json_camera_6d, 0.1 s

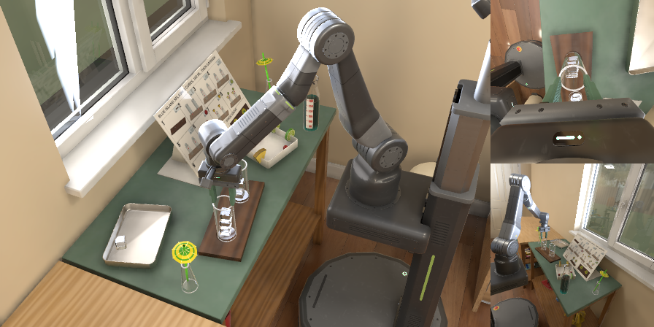R -62 100 1465, 6 74 67, -97 -12 22, 43. Base. Camera 1220, -6 -74 -67
{"arm": {"position": [-0.062, 0.100, 1.465], "rotation": [-0.239, 0.663, -0.709, -0.969, -0.119, 0.216], "gripper": 0.043}, "base": [0.000, 0.000, 0.000]}

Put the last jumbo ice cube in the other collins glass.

{"arm": {"position": [-0.063, 0.096, 1.461], "rotation": [-0.240, 0.662, -0.710, -0.969, -0.120, 0.215], "gripper": 0.043}, "base": [0.000, 0.000, 0.000]}
